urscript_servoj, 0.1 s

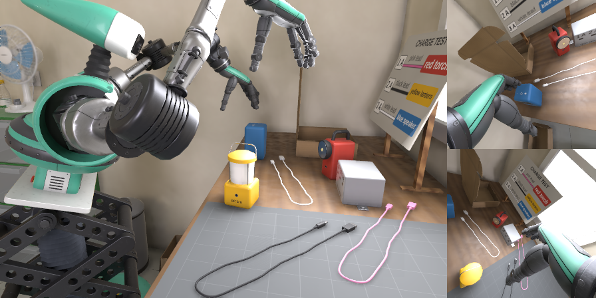R joints 124 68 -52 102 -92 104 -150, 502 -323 336, 5 5 -100, 100 6 6, 96, tips 15 -12 123, 21 106 124, 4 106 125, -13 107 122, -28 104 102. L joints 142 30 -97 105 85 -83 76, 549 22 193, -1 1 -100, -100 -1 1, 96, tips 15 12 123, 21 -105 124, 4 -106 125, -12 -107 122, -28 -104 102. Torso joints 103. Base. Camera 183 -910 351, 30 91 -29, 95 -32 -1
servoj([2.1666, 1.1904, -0.9019, 1.7777, -1.6138, 1.8169, -2.6261]) # right
rq_move(0) # right
set_thumb([0.015, -0.012, 0.123]) # right
set_index([0.021, 0.106, 0.124]) # right
set_middle([0.004, 0.106, 0.125]) # right
set_ring([-0.013, 0.107, 0.122]) # right
set_little([-0.028, 0.104, 0.102]) # right
servoj([2.4817, 0.5215, -1.6979, 1.8286, 1.4759, -1.4456, 1.3205]) # left
rq_move(0) # left
set_thumb([0.015, 0.012, 0.123]) # left
set_index([0.021, -0.105, 0.124]) # left
set_middle([0.004, -0.106, 0.125]) # left
set_ring([-0.012, -0.107, 0.122]) # left
set_little([-0.028, -0.104, 0.102]) # left
set_torso([0.103])
set_base([0.000, 0.000, 0.0000])

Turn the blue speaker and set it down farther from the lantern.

servoj([2.1674, 1.1879, -0.9026, 1.7773, -1.6149, 1.8175, -2.6247]) # right
servoj([2.4582, 0.5463, -1.6928, 1.8188, 1.4687, -1.4015, 1.2311]) # left
set_little([-0.028, -0.105, 0.102]) # left
set_base([0.000, 0.000, -0.0003])
